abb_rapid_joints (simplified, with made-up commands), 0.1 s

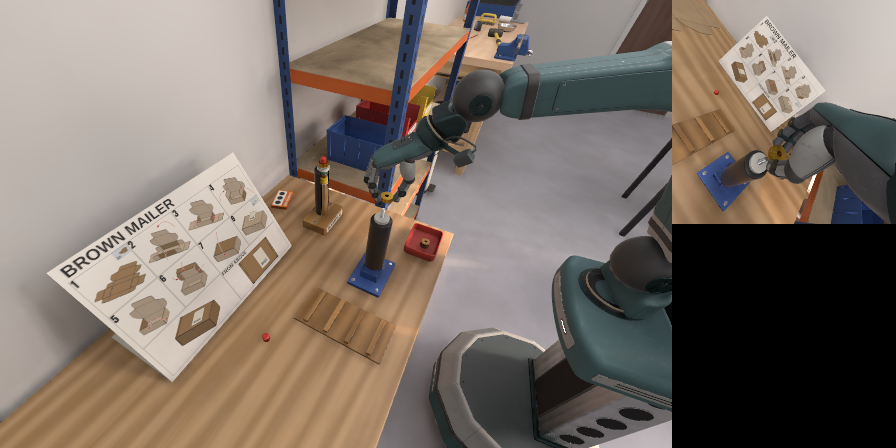R joints -9 7 95 41 0, 597 101 1053, 0 0 -100, 99 16 0, 20, tips 15 27 124, 24 62 126, 7 62 125. Torso joints 486. Base. Camera 526 598 1440, 24 -68 -70, -93 -36 3
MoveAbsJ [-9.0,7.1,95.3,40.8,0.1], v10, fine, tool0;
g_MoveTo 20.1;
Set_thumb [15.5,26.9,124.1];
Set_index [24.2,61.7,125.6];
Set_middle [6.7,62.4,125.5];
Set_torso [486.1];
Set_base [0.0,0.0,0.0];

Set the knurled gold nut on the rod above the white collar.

MoveAbsJ [-9.0,6.8,95.7,40.2,0.0], v30, fine, tool0;
g_MoveTo 5.4;
Set_thumb [16.1,37.7,121.5];
Set_index [22.9,55.2,123.8];
Set_middle [5.6,56.9,122.8];
Set_base [0.1,0.0,0.0];
